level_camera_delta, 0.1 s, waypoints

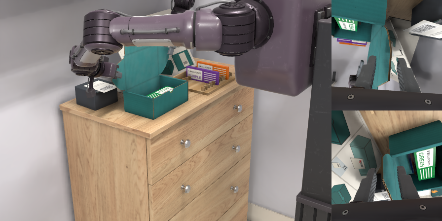R -5 528 1821, -34 90 -28, 63 0 -78, 32. L -193 537 1571, 35 47 81, -92 0 40, 32. Base. Camera 1647, -1 40 92, 100 2 0

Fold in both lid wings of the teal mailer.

R500500499500500500500 L502500501500499500499 B499500500
